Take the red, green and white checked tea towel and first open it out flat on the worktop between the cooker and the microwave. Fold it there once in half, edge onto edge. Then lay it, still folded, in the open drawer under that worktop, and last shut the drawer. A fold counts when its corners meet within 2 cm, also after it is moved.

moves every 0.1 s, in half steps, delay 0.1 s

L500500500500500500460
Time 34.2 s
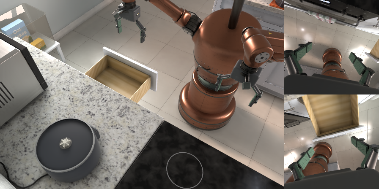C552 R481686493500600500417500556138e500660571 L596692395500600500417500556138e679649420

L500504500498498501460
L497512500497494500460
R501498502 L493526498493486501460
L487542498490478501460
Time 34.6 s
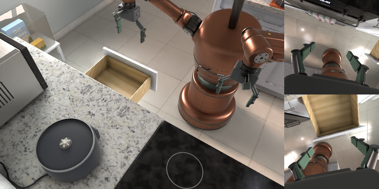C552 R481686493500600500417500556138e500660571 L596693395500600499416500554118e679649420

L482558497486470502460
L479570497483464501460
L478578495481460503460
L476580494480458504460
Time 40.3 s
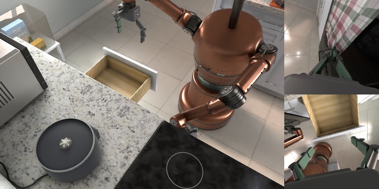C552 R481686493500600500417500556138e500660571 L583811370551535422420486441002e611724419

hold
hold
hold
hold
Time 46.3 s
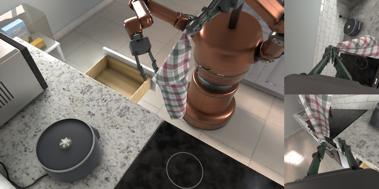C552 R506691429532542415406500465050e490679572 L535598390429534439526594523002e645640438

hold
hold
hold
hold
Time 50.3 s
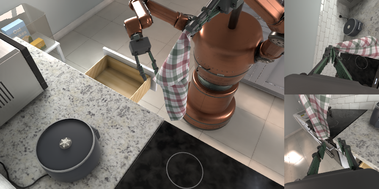C552 R506691429532542415406500465050e490679573 L535598390429534439526594523002e645640438

hold
hold
hold
hold
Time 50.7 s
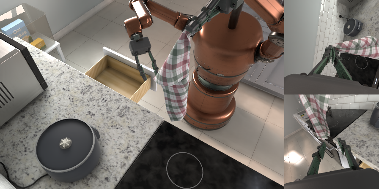C552 R506691429532542415406500465050e490679573 L535598390429534439526594523002e645640438

hold
hold
hold
hold
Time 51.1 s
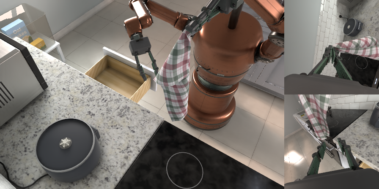C552 R506691429532542415406500465050e490679573 L535598390429534439526594523002e645640438

hold
hold
hold
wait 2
R503500497500496500500
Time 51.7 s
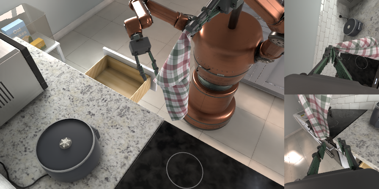C552 R506691429532542415406500465050e490679573 L535598390429534439526594523002e645640438

R503502492499490498500
R507506484496482498500
R509508477496476498500
R512512471495468497500
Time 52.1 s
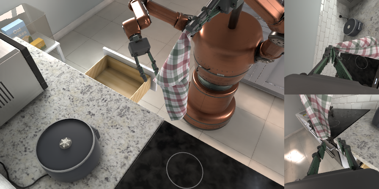C552 R506691427537541417408501460050e490679570 L535598390429534439526594523002e645640438

R515512466493462495500
R516514463493458495500e482538411
R516514463493458495500e482548402
R516514463495458494500e487556395
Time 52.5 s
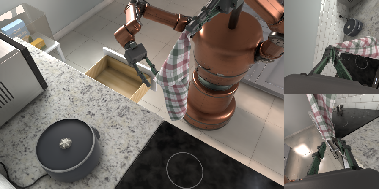C552 R508694422554538425419501441050e487683558 L535598390429534439526594523002e645640438

R514514464494458492500e493560390
R514514467495462494500e500558392
R511514470493468495500e506550403
R509510477495476497500e509538421
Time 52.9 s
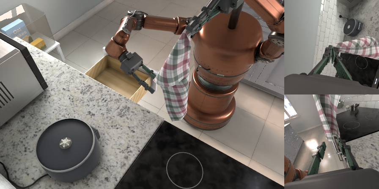C552 R511696415573533441437501423050e485693538 L535598390429534439526594523002e645640438

R507506486496484498500e508526448 L503498503
R505502493499492498500e505516472
R502500499
hold
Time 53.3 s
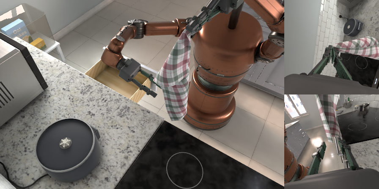C552 R512698412580531449446500416050e487698528 L535598390429534439526594523002e645640438

hold
hold
hold
hold
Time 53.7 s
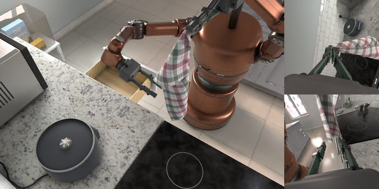C552 R512698412580531449447500415050e487699527 L535598390429534439526594523002e645640438

hold
hold
L501498502
hold
hold
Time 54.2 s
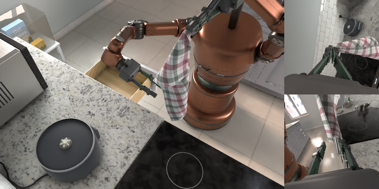C552 R512698412580531449446500416050e487699527 L535598390429534439526594523002e645640438

hold
hold
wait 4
R505500496
R512502492e500510494
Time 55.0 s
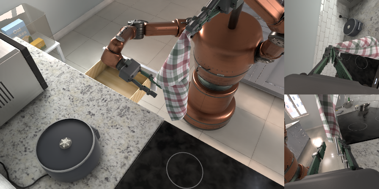C552 R512698412580531449446500416050e487699527 L535598390429534439526594523002e645640438

R521508485e500524484
R530512480e500530482
R538516473e502534480
R542516469e503534476
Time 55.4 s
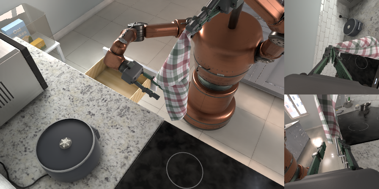C552 R516700409580531449447500415050e487702525 L535598390429534439526594523002e645640438

R542516472e504534473
R539514475
R528510481
R520506486
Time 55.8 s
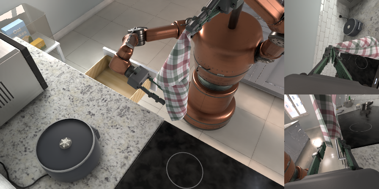C552 R523702404581531449447500415050e488707521 L535598390429534439526594523002e645640438

R510504494
hold
hold
hold
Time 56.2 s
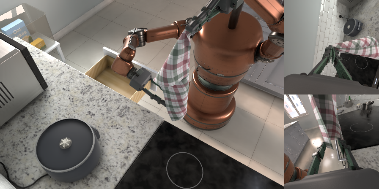C552 R525703403580531449446500416050e488708520 L535598390429534439526594523002e645640438

hold
hold
hold
R501496502
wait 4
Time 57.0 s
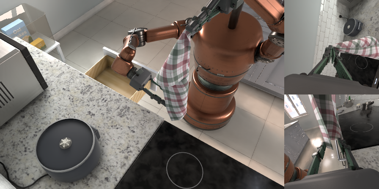C552 R525703403580531449446500416050e488708520 L535598390429534439526594523002e645640438

R500500500500500500460
R500500500500500500460
R501500502500500500460
R501500502500500500460
R501498502500500500462
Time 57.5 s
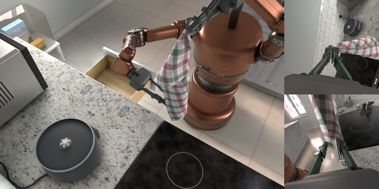C552 R525703403580531449447500416034e488708520 L535598390429534439526594523002e645640438

hold
hold
hold
hold
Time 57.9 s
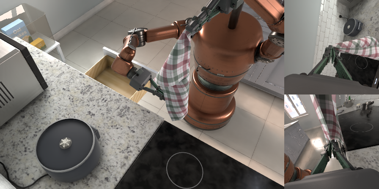C552 R525703403580531449446500416002e488708520 L535598390429534439526594523002e645640438

hold
hold
hold
hold
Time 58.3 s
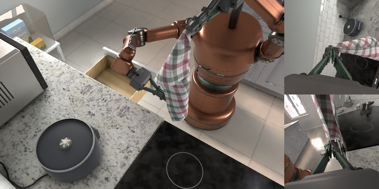C552 R525703403580531449446500416002e488708520 L535598390429534439526594523002e645640438

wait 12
R495494504498502504500 L500500500
R487486509498506507500 L497504500
R470472518496514514500 L493510498
R455460525496520520500 L487514498499500498500
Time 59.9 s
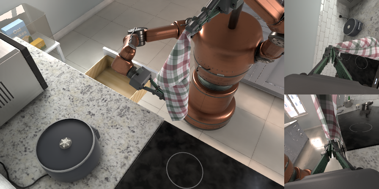C552 R524702403579532448445499416002e488708521 L535599390429534439526594523002e645640438

R444448532494526524500 L485518495500500497500
R435442537492528528500e488446579 L483520496
R429436540492532531500 L482522494
R429436540493532532500 L482524494
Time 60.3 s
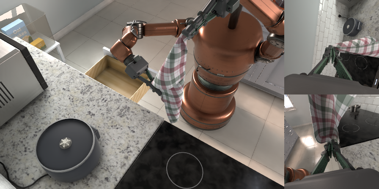C552 R514694408566539436435488425002e485701532 L532602389429535439527594523002e643641437

R429434540493534532500 L481524493502500499500
R429436540490534532500 L481526493
R427434541490534532500 L479524494
R427434541490532532500 L480522496
